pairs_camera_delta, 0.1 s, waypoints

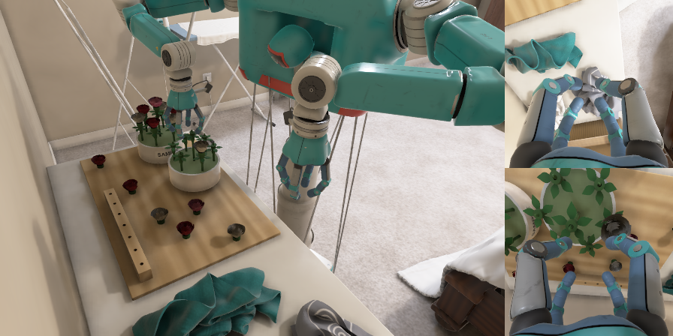R -198 -115 1016, -4 82 58, -10 57 -82, 58, tips 0 -36 123, 36 0 123, 0 36 123, -36 0 123. L 93 38 665, -4 81 58, 47 -50 73, 26, tips 0 20 123, 20 0 123, 0 -20 123, -20 0 123. Base. Camera 723, 4 -81 -58

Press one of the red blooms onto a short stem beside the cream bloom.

R: position x=-90 y=-6 z=+20 rotation rx=-0.1 ry=-0.1 rz=-0.1 grip=+1 thumb thumb_x=+0 thumb_y=+0 thumb_z=+0 index index_x=+1 index_y=+0 index_z=+0 middle middle_x=+0 middle_y=+1 middle_z=+0 ring ring_x=-1 ring_y=+0 ring_z=+0 | L: position x=+0 y=+1 z=+0 rotation rx=-0.4 ry=+0.4 rz=+0.4 grip=+1 thumb thumb_x=+0 thumb_y=+0 thumb_z=+0 index index_x=+0 index_y=+0 index_z=+0 middle middle_x=+0 middle_y=+0 middle_z=+0 ring ring_x=+0 ring_y=+0 ring_z=+0 | base forward=-1 left=+0 turn_left=+0.0
